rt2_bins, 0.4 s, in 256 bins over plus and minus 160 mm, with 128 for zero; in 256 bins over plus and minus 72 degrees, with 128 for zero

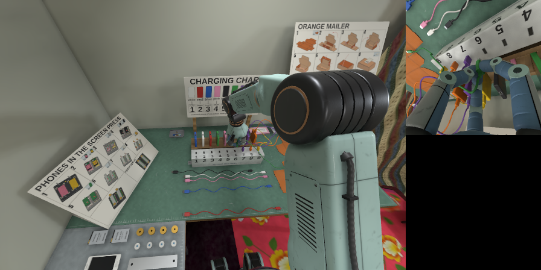R 515 -36 148, 2 -25 -97, 91 41 -9, 4, tips 0 1 146, 17 9 143, -3 10 147. Base. Camera 56 201 695, 70 -8 -71, -12 -99 0

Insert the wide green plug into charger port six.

0 130 128 115 128 128 128 205 128 128 128 128 128 128 128 128 128 128 128 128
